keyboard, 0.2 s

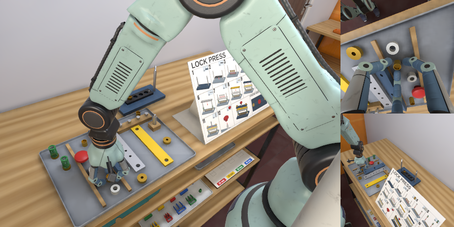R -128 586 401, -1 100 0, -99 -1 15, 28, tips 0 -22 147, 19 11 147, -19 11 147. Base. Camera 612, 6 64 77, 100 -9 0

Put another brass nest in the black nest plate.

> x2 thumb 0 3 0 index -2 -1 0 middle 3 -2 0
